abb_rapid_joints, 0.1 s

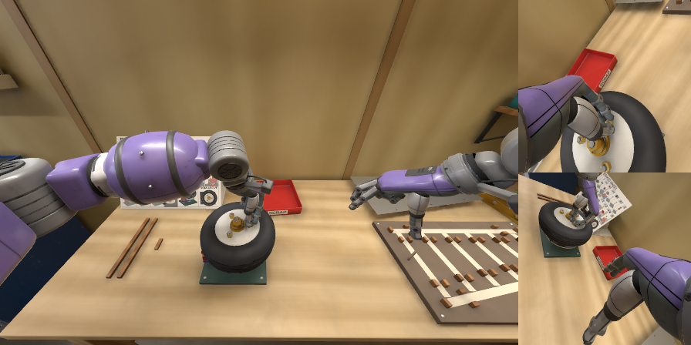R joints 48 64 -2 123 87 -87 -7, 416 -266 1070, 0 0 -100, 70 71 0, 96, tips 15 -12 123, 23 106 124, 6 106 125, -10 40 66. L joints 107 31 -85 108 69 -80 52, 471 21 996, -23 11 -97, -87 41 26, 3, tips 16 -36 125, 24 -55 126, 6 -55 125, -10 -41 60. Torso joints 456. Base. Head 0 34. Camera 163 0 1360, 83 0 -56, 0 -100 0
T_ROB_R: MoveAbsJ [48.0,64.1,-1.7,123.1,87.0,-86.5,-7.0], vmax, fine, tool0;
T_ROB_R: g_MoveTo 96.0;
T_ROB_R: Set_thumb [15.3,-12.2,122.9];
T_ROB_R: Set_index [23.5,106.0,124.1];
T_ROB_R: Set_middle [6.2,106.4,125.5];
T_ROB_R: Set_ring [-9.7,40.5,66.0];
T_ROB_L: MoveAbsJ [107.2,31.2,-84.9,108.2,68.5,-80.0,52.4], vmax, fine, tool0;
T_ROB_L: g_MoveTo 3.2;
T_ROB_L: Set_thumb [16.4,-36.5,124.7];
T_ROB_L: Set_index [23.8,-54.6,125.9];
T_ROB_L: Set_middle [5.7,-54.6,125.0];
T_ROB_L: Set_ring [-9.9,-41.5,59.9];
Set_torso [455.7];
Set_base [0.0,0.0,0.0];
Set_head [0.1,34.4];

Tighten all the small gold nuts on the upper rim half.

T_ROB_R: MoveAbsJ [48.1,64.1,-1.7,123.1,86.9,-86.6,-7.0], vmax, fine, tool0;
T_ROB_R: Set_thumb [15.0,-12.0,122.8];
T_ROB_R: Set_index [23.4,106.3,124.5];
T_ROB_R: Set_middle [6.7,106.8,125.3];
T_ROB_R: Set_ring [-9.7,40.5,65.9];
T_ROB_L: MoveAbsJ [106.4,32.0,-83.8,105.5,74.6,-74.9,29.3], vmax, fine, tool0;
T_ROB_L: g_MoveTo 0.0;
T_ROB_L: Set_thumb [16.3,-45.8,122.1];
T_ROB_L: Set_index [22.3,-48.8,123.8];
T_ROB_L: Set_middle [5.7,-51.3,123.3];
T_ROB_L: Set_ring [-9.9,-41.5,60.5];
Set_base [0.1,0.0,0.0];
